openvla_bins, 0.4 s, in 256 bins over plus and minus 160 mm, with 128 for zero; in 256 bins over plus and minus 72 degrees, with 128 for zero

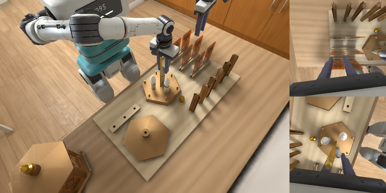R 98 -145 844, 8 51 86, -78 -50 37, 31. L 291 -349 848, 8 51 86, -62 70 -36, 40. Base. Camera 781, -8 -51 -85

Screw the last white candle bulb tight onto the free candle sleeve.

128 128 128 128 128 128 91 128 128 128 128 128 128 80 128 128 128
